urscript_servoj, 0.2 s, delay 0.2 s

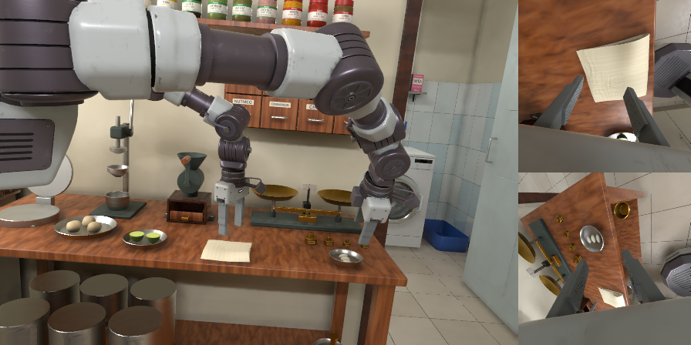R joints 96 23 -134 51 -25 30 -173, 746 -215 134, 34 34 -88, -63 -62 -48, 57. L joints 93 6 -127 60 -58 17 76, 622 114 63, 4 2 -100, -96 -29 -5, 69. Torso joints 786. Camera -44 -641 438, 69 69 -20, 71 -70 8
servoj([1.6717, 0.3962, -2.3397, 0.8860, -0.4399, 0.5283, -3.0260]) # right
rq_move(114) # right
servoj([1.6159, 0.1059, -2.2196, 1.0422, -1.0073, 0.2946, 1.3199]) # left
rq_move(85) # left
set_torso([0.786])

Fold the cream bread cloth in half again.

servoj([1.6176, 0.1137, -2.1873, 1.0996, -1.0221, 0.2676, 1.0397]) # left
rq_move(78) # left
